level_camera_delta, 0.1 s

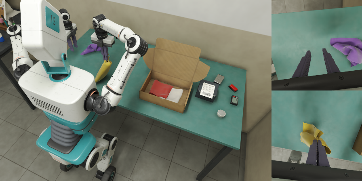R -187 807 922, 0 100 0, 94 0 -34, 3. L -454 890 1135, 0 100 0, 34 0 94, 39. Base. Camera 1018, 0 77 63, 100 -1 0

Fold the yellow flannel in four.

R518509494500500500497 L500500500 B500500500
